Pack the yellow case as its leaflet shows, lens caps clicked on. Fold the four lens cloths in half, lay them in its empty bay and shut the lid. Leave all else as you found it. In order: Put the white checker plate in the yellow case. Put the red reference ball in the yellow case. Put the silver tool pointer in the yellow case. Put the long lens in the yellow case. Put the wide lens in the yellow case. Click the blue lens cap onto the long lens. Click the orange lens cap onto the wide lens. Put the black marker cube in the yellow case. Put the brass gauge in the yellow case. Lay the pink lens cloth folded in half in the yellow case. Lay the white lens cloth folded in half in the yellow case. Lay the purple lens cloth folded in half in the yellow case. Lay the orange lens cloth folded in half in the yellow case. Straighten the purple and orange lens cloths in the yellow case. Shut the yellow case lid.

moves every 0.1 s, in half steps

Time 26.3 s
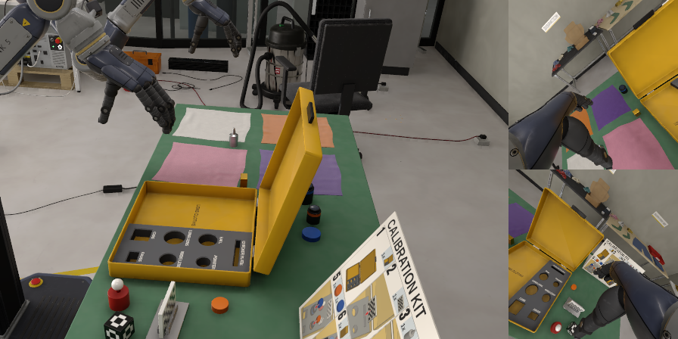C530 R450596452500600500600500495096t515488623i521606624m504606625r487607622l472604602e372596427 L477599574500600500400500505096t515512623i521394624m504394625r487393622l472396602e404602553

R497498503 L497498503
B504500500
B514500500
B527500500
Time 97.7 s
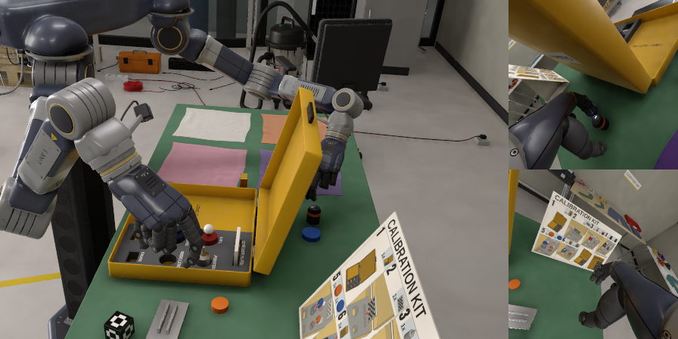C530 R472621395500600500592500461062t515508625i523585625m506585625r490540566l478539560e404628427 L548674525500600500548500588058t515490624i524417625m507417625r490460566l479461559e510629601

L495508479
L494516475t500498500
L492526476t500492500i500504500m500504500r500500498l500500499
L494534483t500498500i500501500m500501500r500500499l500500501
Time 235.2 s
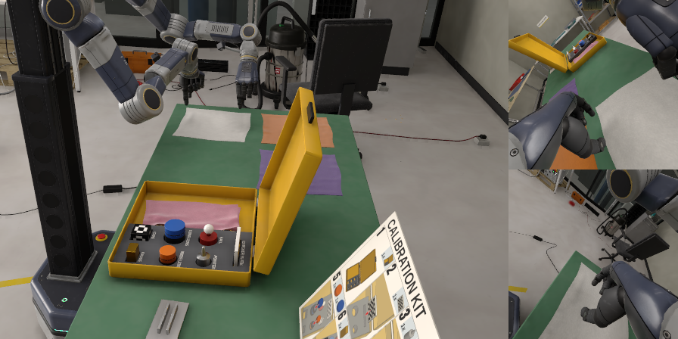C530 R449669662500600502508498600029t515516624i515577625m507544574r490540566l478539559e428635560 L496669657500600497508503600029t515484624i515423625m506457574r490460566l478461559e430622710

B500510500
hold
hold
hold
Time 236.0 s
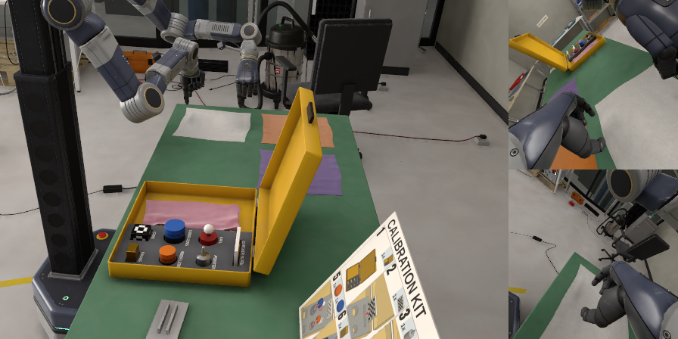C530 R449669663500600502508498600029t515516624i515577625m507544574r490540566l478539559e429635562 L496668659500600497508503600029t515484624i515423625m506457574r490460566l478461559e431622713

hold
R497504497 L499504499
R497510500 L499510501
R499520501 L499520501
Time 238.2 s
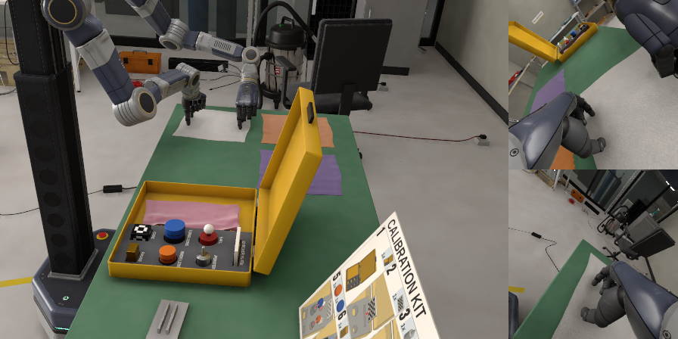C530 R450690664500600503509497600029t515516624i515577625m507544574r490540566l478539559e423638563 L497690660500600498509502600029t515484624i515423625m506457574r490460566l478461559e430627707

L497502500503500500500
hold
R499500499 L499500499500500500500
Rt500502500i500499500 Lt500499500
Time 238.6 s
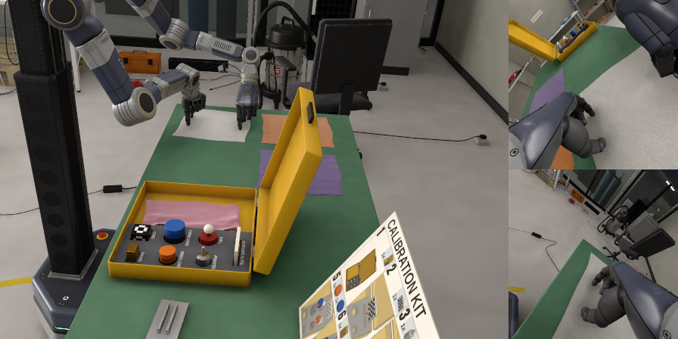C530 R450690664500600503509497600029t515516624i515577625m507544574r490540566l478539559e423638563 L497690660500600499509501600029t515484624i515423625m506457574r490460566l478461559e431626708

Rt500506500i500495500m500500499r500500499l501500499 Lt500494500i500505500
Rt500501500i499500500m499500500r500501500l501500500 Lt501488499i501511499m501500497r500500497l501500497
Rt500501500i499500500r500500501 Lt501484498i501514498
Rt500501500i500499500r500500501 Lt501485498i501511498m500500497r500500497
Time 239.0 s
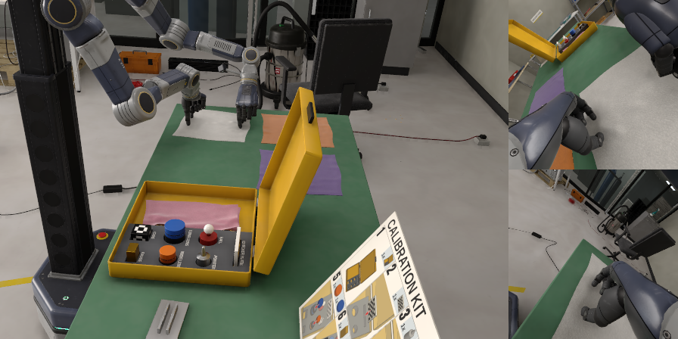C530 R450690664500600503509497600028t515517624i515576625m506543574r490540566l479539559e423638563 L497690660500600499509501600011t516472623i516435624m507457571r490460563l479461557e431626708

Rt501506499i501494499m500500499r500500499 L497498497t499506501i499493501m500500502r500500502l500500502
Rt500503500i500498500m501500500r500500499 Lr500500502l500500502
Rt500507499i500495499 Lt499510501r500500502
Rt499500500i500502500m500500501r500500501 Lm500499502r500500501l500500501
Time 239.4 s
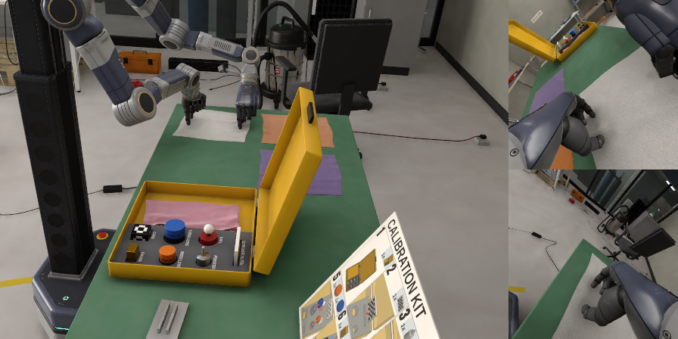C530 R450690664500600503509497600021t515521624i515571625m507543574r490540566l479539559e423638563 L496690660500600499509501600023t515479624i515427625m507457573r490460565l479461559e431627707

Rt500499500 Lt500503500r500500501
Ri500503501 Lt501501500
hold
Rt500501500i500499500 Lt500498500i500502500
Rt500503500i500496500r500500499 Lt500493499i500507499m500500499
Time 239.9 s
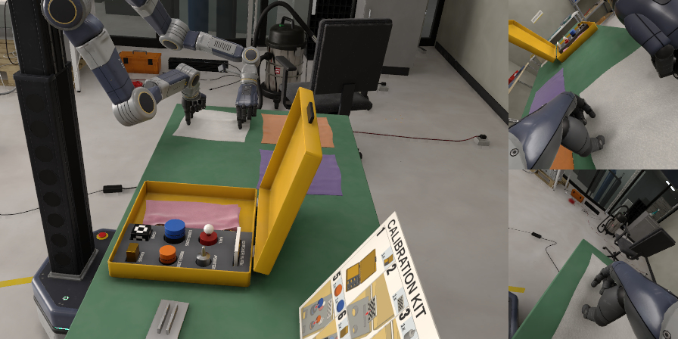C530 R450690664500600503509497600023t515521624i515574625m506543574r490540566l479539559e423638563 L496690660500600499509501600023t515479624i515427625m506456574r490460566l478461559e431626707

Rt500501500i500498500r500500499 Lt501484497i501516497m500500497r500499498l501500498
R499498499t500505499i500495499m500500499 Lt502477494i503522494r500500497
Rt500501500i500498500m500501500r500500501 Lt500503501i500497501m500500501r500500501l500500501
Rt500503500i500496500m500501500r499500500
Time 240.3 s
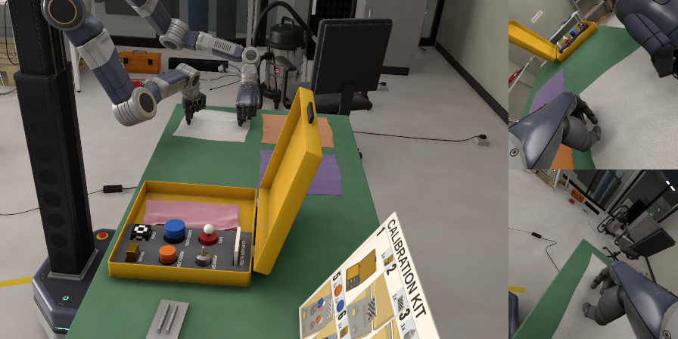C530 R450690664500600503509497600018t515524624i515570625m506544574r490540566l479539559e423638563 L497690660500600499509501600005t516467622i516439624m507456573r490460565l479461559e431627707

Rt501510498i501489498m500500498r500500498l500501498 Li498487503
Rt500501500i500499500m500499500r500501500l500501500 L497496497
Ri499502501m500500501r500500501l500500501 Lt500500501i499500500
Rt499498501i499501501m500500501r500500501l500500501 Lt500495500i500504500r500500499l501500499
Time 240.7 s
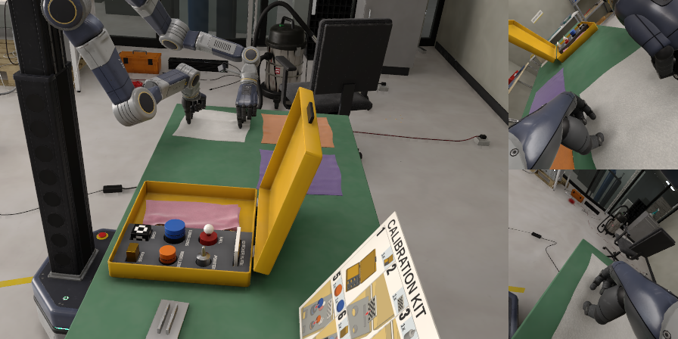C530 R450690664500600503509497600014t515527624i516567625m506543574r490541566l479540559e423638563 L496690660500600499509501600017t515475624i515431625m507456574r490460566l478461560e431627708

Rt500499501i499500500m500500501 Lt500497500i500500501r500500499l501500500
Rt500502500i500496499 Lt500496499i500502500
Rt500509498i501490497m500500498r500500498l500500498 Lt500490498i501509498m500500498r500500498l500500498
Rt500501500i500500501m500501500r500499500l500499500 Lt500499500i500503499m499500500r500500501l499500500
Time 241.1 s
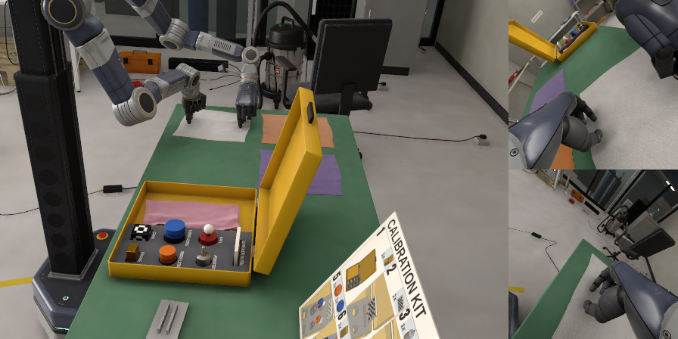C530 R450690664500600503509497600009t515529624i515562624m506543574r490540565l478539559e423638563 L496690660500600499509501600008t515469624i516435625m507456573r490460565l479461559e431627708

Rt501507499i501495499m500500499r500500499l501500500 Lt501493498i501509498m500500499r500500499l500500499
Rt500497501i499503501m500500501r500500501l501500501 Lt500502501i500498501m500500501r500500501l500500501
Rt500502500i500497499 Lt500494499i500505499m500500499r500500499l501500499
Rt499498501i499502501 Lt499504501i499497501m500500501r500500501l500500501
Rt500504499i500497499 Lt500494498i500507498m500500499r500500499l500500499
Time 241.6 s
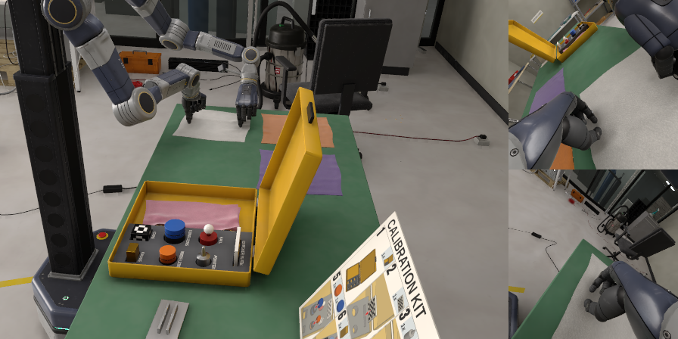C530 R450690664500600503509497600006t515531624i516561625m506543574r490540566l479539559e423638563 L496690660500600499509501600001t515464623i516440624m506456573r490460565l479461559e431627708

Rt500500501i500501501 Lt500502501i500497501m500500501r500500501l500500501
Rt501504499i501497499 Lt501495499i501504499m500500499r500500499l501500499
Rt500499501i500501501 Lt500504501i500496501m500500501r500500501l501500501
Rt500505499i500495499 Lt501494498i501506498m500500499r500500499l500500499
Rt499499501i499501501 Lt500503501i499497501m500500501r500500501l500500501
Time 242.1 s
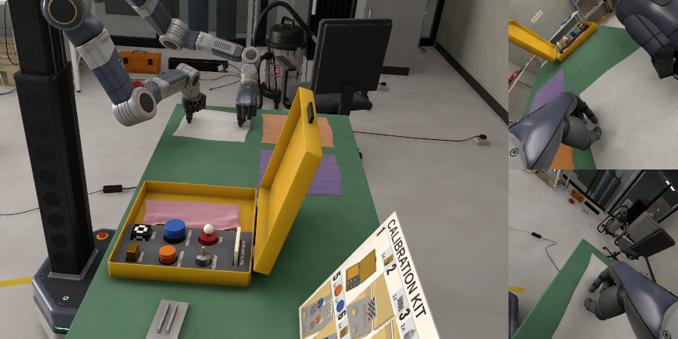C530 R450690664500600503509497600003t515534624i516560625m506543574r490540566l479539559e423638563 L496690660500600499509501600000t516464623i516442624m506456573r490460565l479461559e431627708

Rt500505499i500496499 Lt500495499i500504499m500500499r500500499l500500499
Rt500499501i500502501 Lt501489496i502510496m500500497r500500497l500500498
Rt500501500i500499500 Lt499503501i499497501m500500501r500500501l500500501
Rt500502500i500498500 Lt499504502i499495502
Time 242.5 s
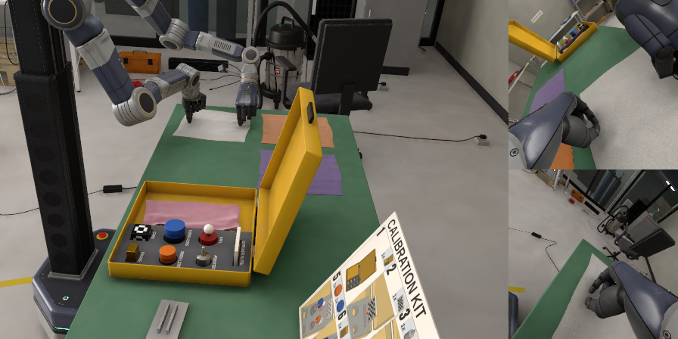C530 R450690664500600503509497600001t515535624i516559625m506543574r490540566l479539559e423638563 L496690660500600499509501600000t516459622i517446623m507456572r490460564l479461558e431627708

Rt500501500i500499500 Lt500496499i500504499m500500501r500499500l501500500
Lt500503501i500499501m500500501r500500501l500500501
Rt500501500i500499500 Lt501494498i501505498m500500499r500500499l500500499
Rt500503499i500497499 Lt499504502i499496502m500500501r500500501l500500501
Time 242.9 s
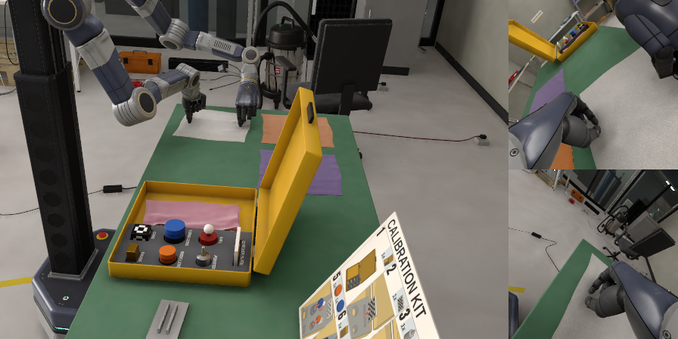C530 R450690664500600503509497600000t515536624i516558625m506543574r490540566l479539559e423638563 L496690660500600499509501600000t515461623i516444624m507456574r490460565l479461559e431627708

Rt500501500i500499500 Lt500499500i500501500
Rt500503499i500497499 Lt501490496i502510496m500500498r500500499l500500499
Rt500499501i500501501 Lt500499501i500503501m499500500r500500501l501500500
Rt500503501i500497501 Lt499501502i499499502m500500501r500500501
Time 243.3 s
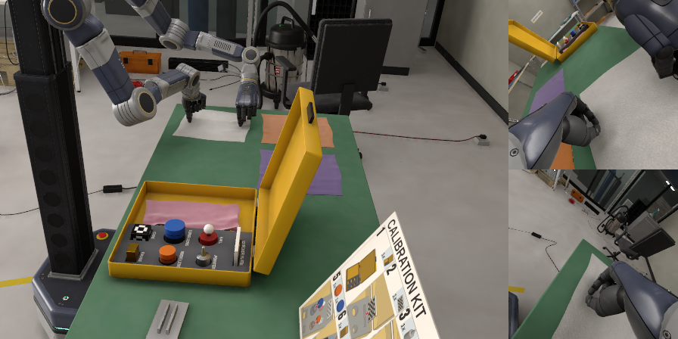C530 R450690664500600503509497600000t515539624i516555625m506543574r490540566l479539559e423638563 L496690660500600499509501600000t516459623i517447624m506456573r490460565l479461559e431627708

Lt499500501i499501501l500500501
Rt500505500i501494499 Lt500496500i501505499
Rt500506500i501493498 Lt500495500
Rt500506499 Lt500495500i501505499
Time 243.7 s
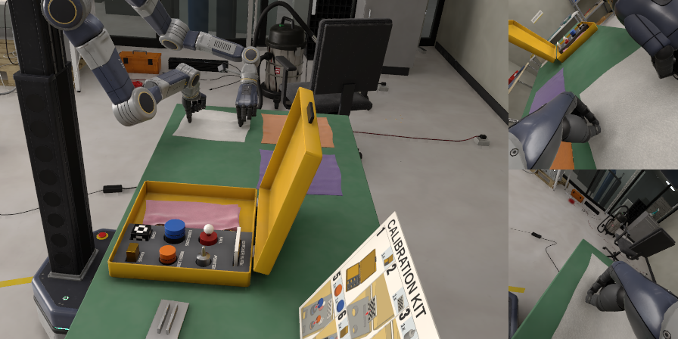C530 R450690664500600503509497600000t515541626i516553626m506543574r490540566l479539559e423638563 L496690660500600499509501600000t515459625i517447626m507456574r490460566l478461560e431627708

Rt500507499i501496499 Lt500494499
Rt502517493i503484494m500500498r500500498l500500499 Li501506498
Rt503529486i506470485m500500497r500500497l500500497 Lt501493498
Rt504538480i507462477m500500497r500500497 Lt502484494i502516494m500500498r500500498l501500498
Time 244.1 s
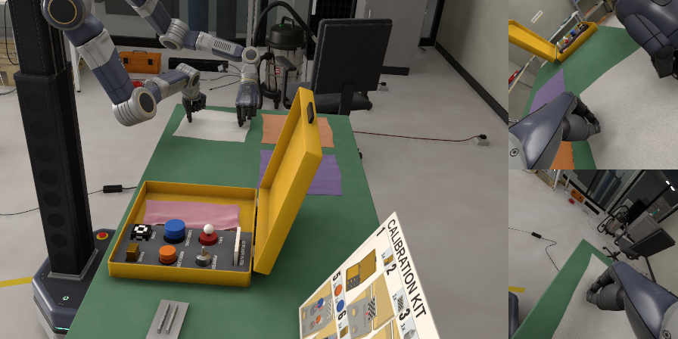C530 R450690664500600503509497600000t513544625i517552626m506544572r490540564l479539557e423638563 L496690660500600499509501600000t514458625i517447626m507456574r490460566l478461560e431627708

Rt505537481m500500497r500500497l501500497 Lt504472487i505527487m500500497r500500497l501500497
Ri507464478m500500497r500500497 Lt505464480i507535479m500500497r500500497
Rm500500497r500500497l501501498 Lm500500497r500500497l501500497
Ri505479485m500500497r500500497l500500498 Li507535479m500500497r500500497
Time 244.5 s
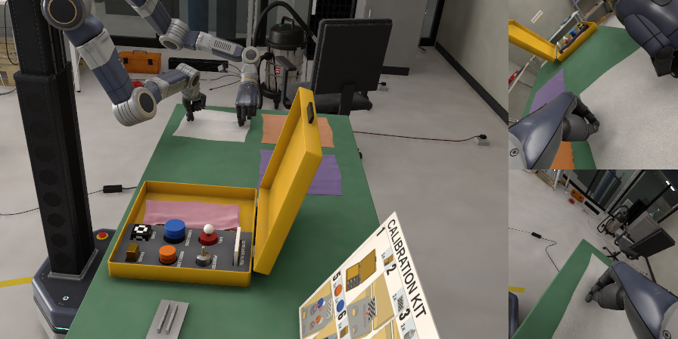C530 R450690664500600503509497600000t508553621i519537620m506545569r490540560l479540554e423638563 L496690660500600499509501600000t510454624i517450625m507456570r490460562l479461556e431627708

Rt507490503i498514506m500499498r500501499l500501499 Lt508467482m500500497r500500497l500500498
Rt506489503m500498501r500501502l500500502 Li506533480m500500497r500500497l500500498
Ri499512504 Lt511474485i505522485m500500497r500500497l500500498
Rm500499503r500500504l500499503 Lt510477487i504517488m500500497r500499497l500499498
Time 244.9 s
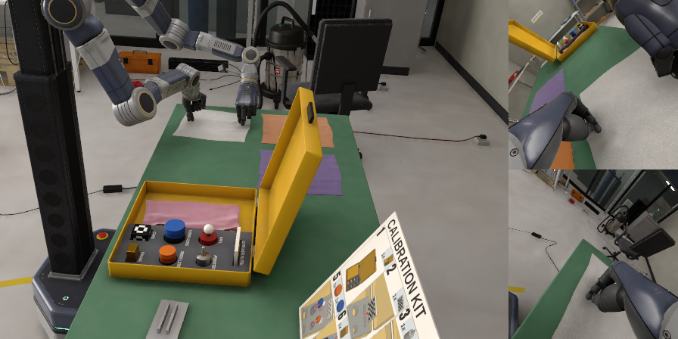C530 R450690664500600503509497600000t508548622i518543623m506544569r490541561l479540556e423638563 L496690660500600499509501600000t509446620i519463619m506454568r491460559l479461554e431627708

Rm500500504r500500503l500499503 Lm500500497l500499498
Rt506494502i500509503r500500503 Lt510480489i504515489m500500497r499499498
Rt505494502m500500502l500500502 Lt508487495i502508494m500500497r499499497l500499498
Ri500510503m500500501 Lt507495500i501501498m500500497l500499498
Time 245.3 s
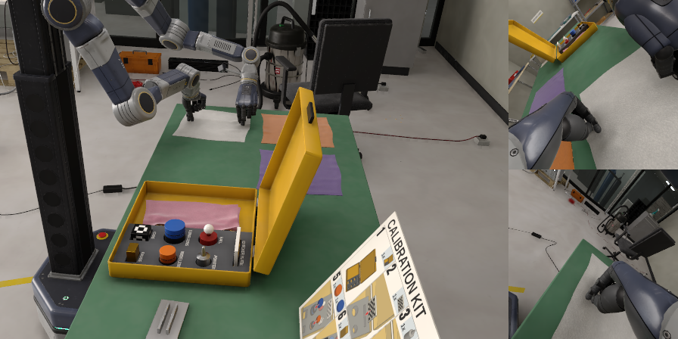C530 R450690664500600503509497600000t508548621i519543623m506544573r491541565l479539559e423638563 L496690660500600499509501600000t508446620i519463619m506453566r490459556l479460551e431627708

Rt505495502i500509503m500500501 Lt506503504i500493502m500500497r500499498l500499498
Lt506506503i500490503r500498500l500499499
Rt504496502 Lt505506503i500490503m500503500r500499502l500500502
Ri501508503 Lt505503501i501493502m500504501r500500504l501501504
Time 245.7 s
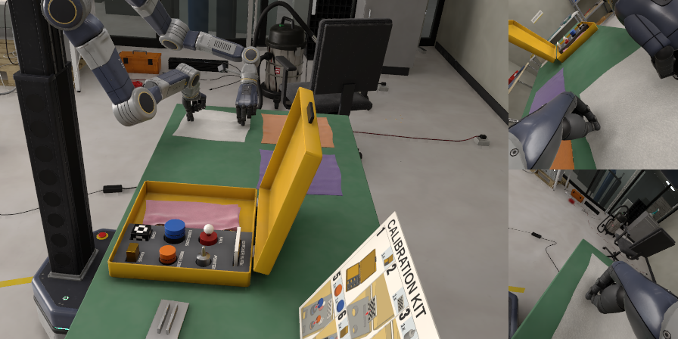C530 R450690664500600503509497600000t508547621i519543623m506544574r490541565l479539559e423638563 L496690660500600499509501600000t508450623i519458619m506452565r490457555l478458550e431627708

Rt504495502 Lt505503502i501494503r500501504
Ri501508503 Lt506498500i501497502m500503502r500501503l501501503
Lt507484494i502509497
Ri501505502 Lt509473486i504520490m500502500r500500499l500499500
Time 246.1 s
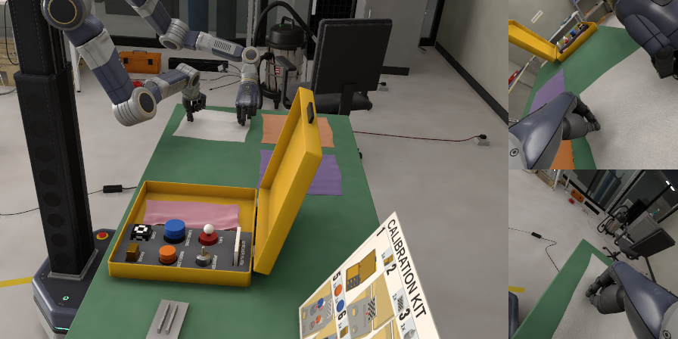C530 R450690664500600503509497600000t509545622i520549625m506544574r490541565l479539559e423638563 L496690660500600499509501600000t507450623i519459620m506455567r490459560l479460554e431627708

Rt503499500i501501500m500500499l500500499 Lt510472484i505521488m500501498r500499498l500499498
Rt502502499i501498499m500500497r500500498l500500498 Li505519488m501500498r500499497
Rt502507497i501493497r500500497l501500497 Lm501500498l500499498
Rt501502500i499499500m500500497 Lt509482491i504513492m500499498r500499498l500499498
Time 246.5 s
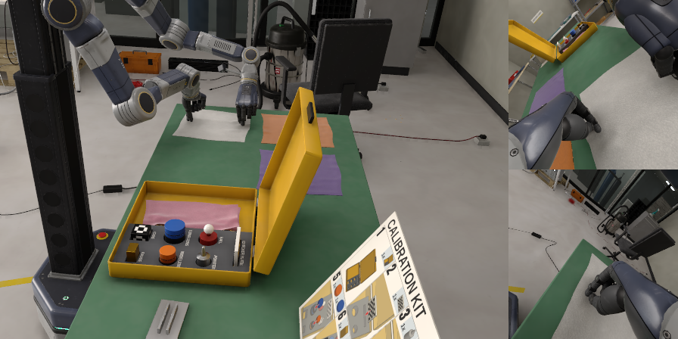C530 R450690664500600503509497600000t511546622i522548625m506544571r491541563l479539557e423638563 L496690660500600499509501600000t508447621i519463619m506454565r490458557l478458552e431627708

Rt501501500m500500497r499500497l501501498 Lt507490496i503505496m500499497r500499498l500499498
Rm500500497r499501498 Lt506498501i502498499r499499498l500499498
Ri500498499l500501499 Lt505506503i500490502r499499498l500499498
Li501491503m500503499r499500500l500501501
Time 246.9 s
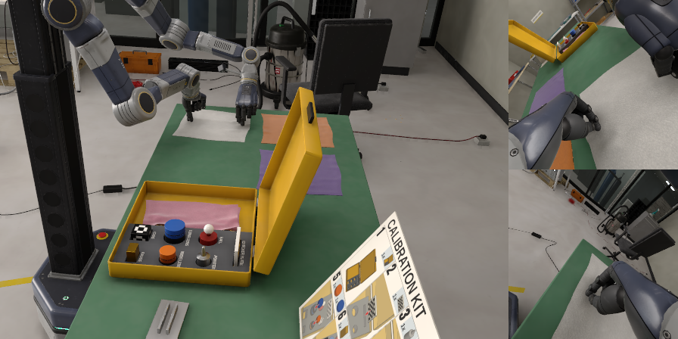C530 R450690664500600503509497600000t510545622i521549625m506544568r490541561l479540555e423638563 L496690660500600499509501600000t509449622i520459619m506452563r490456555l478457549e431627708

Lt503504502m500504502r500501503l501502503
Lt503504502m500503503r500502504l501502504
Rt502501500 Lt503504501i501494503m500502503r500501503
Lt503503502m500501503r500501502l501500502
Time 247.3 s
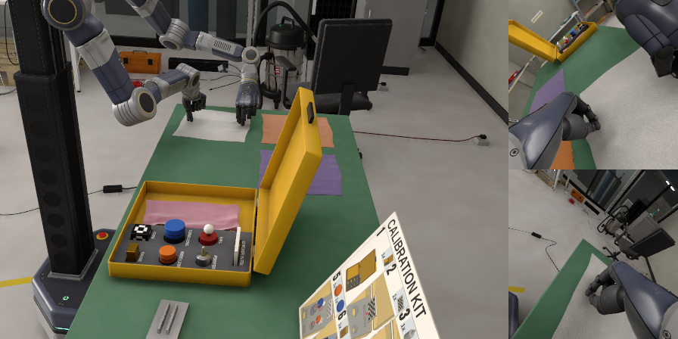C530 R450690664500600503509497600000t510545622i521549625m506544568r490541561l479540555e423638563 L496690660500600499509501600000t509451623i520458619m506455565r490458559l478459553e431627708

Lt504492499i502503500m500501503r500500502l501500502
Lt506480491i503514493r500500501l501500501
Lt507469483i503520488m500501500r500499499l500500499
Ri499498500 Lt507472484i503518490m500501499r500499497l500500498
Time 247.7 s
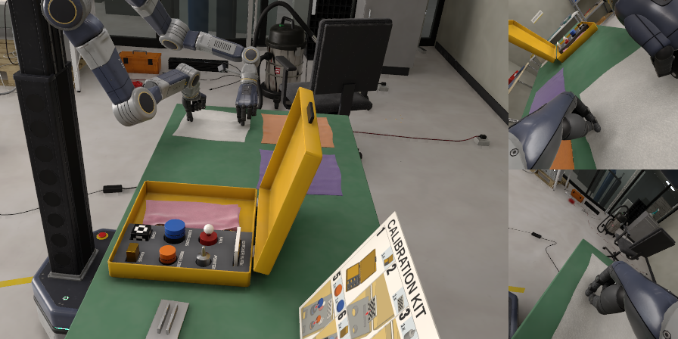C530 R450690664500600503509497600000t510545622i521549625m506544568r490541561l479540555e423638563 L496690660500600499509501600000t509447622i519462618m506454565r490458560l479459554e431627708

Li505518489
Ll500500498
Rt502500500i500499500m500500501r500500501l500500501 L499496499t509483491i504511492r500501500l501500500
R497496500499500499500t502496501i500503501m500500504r500500502l501499502 L499494501t506498500i501498499m501502505r500500503l500500502
Rt502489501i499510501m500500506r500501503l500499504 L499494501499500499500t505518506i499479504m501504507r500500505l501501506
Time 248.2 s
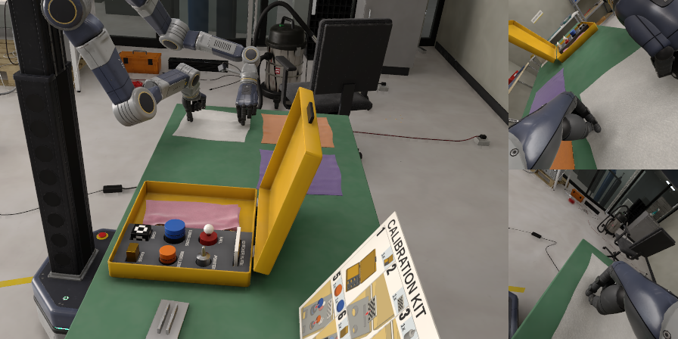C530 R450690664500600503509497600000t510544622i521550626m506544568r490541561l479540556e423638564 L496690660500600499509501600000t508447621i519463619m506454564r490458558l479459552e431626708

R497496500t501489501i498512501r500500502l500499503 Lt504520506i499477504m500502508r500501504l500500504
Rt501492500r500500502 Li499479505r500500502l500500503
Rt501497501i498504499l500500501 Lm500500504r500500502l500500502
Rr500499501 Lt502503500i499497502r500500502
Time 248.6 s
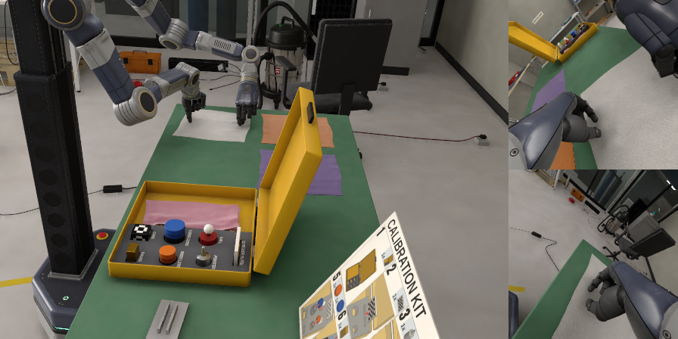C530 R450689664500600503509497600004t512533623i519561627m506544574r490541564l478539559e424638564 L497689660500600498509502600002t512465627i519440623m506456572r490458563l478460557e430627708

Rt501498500i498502499r500499501 Lt501504499i498497501
Rt501498500l501500500 Lt501503499i498498501r500501501
Rt501498500 Lr500501501l501501501
Lt501501499
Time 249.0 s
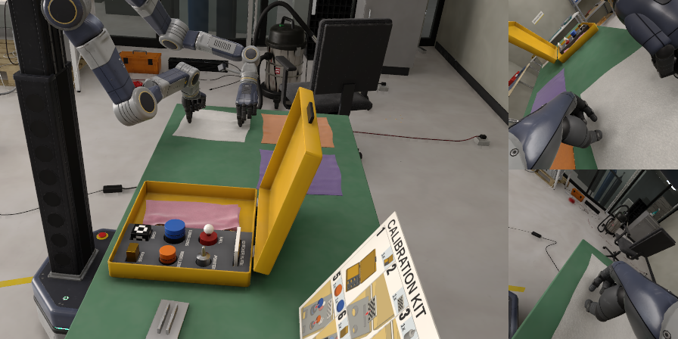C530 R450689664500600503509497600007t513531624i517563625m506544574r490540566l479539559e424638564 L497689660500600498509502600007t513469626i517437625m506457574r490459565l478461559e430627708

Rt501497500i498503500 Lt501502499i499498500r500501501
Lt501503499r500500501
Li499497500
Rt501497500i500504500 Lt500504500i499496500
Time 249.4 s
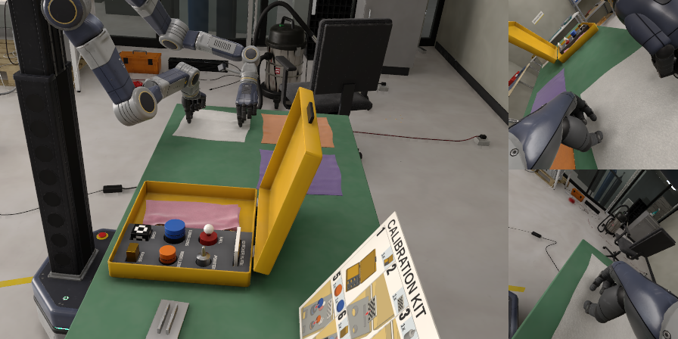C530 R450689664500600503509497600011t514528624i515565625m506544574r490540566l479539559e424638564 L497689660500600498509502600011t514471625i516435625m506457574r490460566l479461560e430627708

Ri500503500
hold
Rt500497500i500502500 Lt501503500i500497500
Rt500497500i500503500 Lt501503500
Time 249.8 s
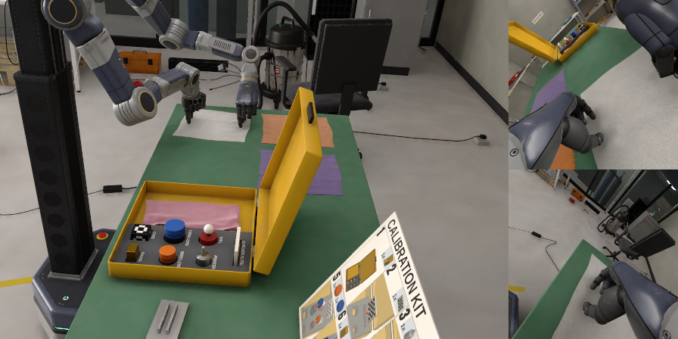C530 R450689664500600503509497600016t515525624i515568625m506544574r490540566l479539559e424638564 L497689660500600498509502600016t514475625i515431625m506457574r490460566l479461560e430627708

hold
hold
Rt500497501i500502500 Lt500503499i500497500
Ri500503500 Lt500503500i500497501
Rt500497500 Lt500503500
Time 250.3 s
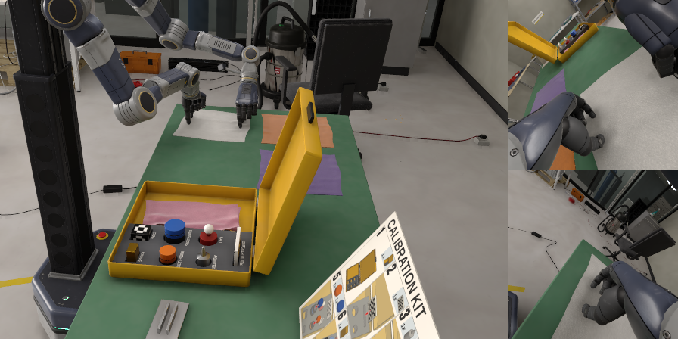C530 R450689664500600503509497600022t515521625i515572626m506544574r490540566l479539559e424638564 L497689660500600498509502600022t515479624i515427625m506457574r490460566l479461560e430627708

hold
Ri499501500 Lt500503500i500498500
Rt500497500i499503500 Lt500503500
Ri500503500
hold
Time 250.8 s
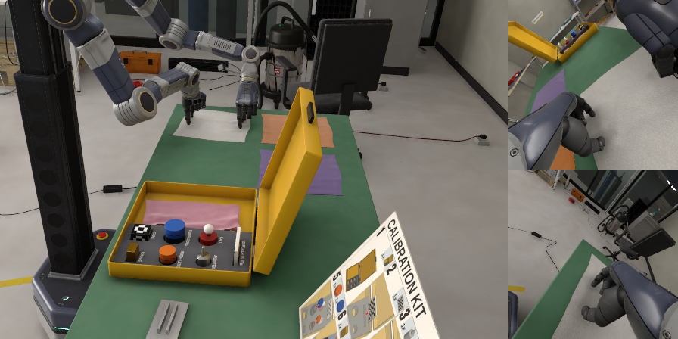C530 R450689664500600503509497600026t515518624i515575626m506544574r490540566l479539559e424638564 L497689660500600498509502600027t515482625i515424625m506457574r490460566l479461560e430627708

Rt500498500i500502500 Lt500502500i499498500
Rt500497500i500503500 Lt500503500i499497500
Li500497500
hold
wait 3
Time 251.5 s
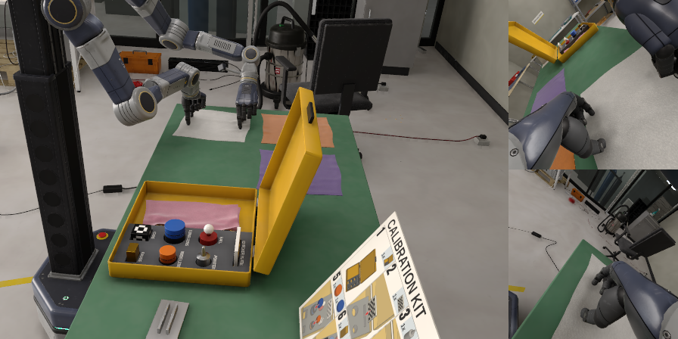C530 R450689664500600503509497600032t514515624i515579626m506544574r490540566l479539559e424638564 L497689660500600498509502600032t515485625i515421625m506457574r490460566l479461560e430627708

R499502499 L499500499
R499504499 L499502499
R497504497 L497504497
R497504497 L497504497
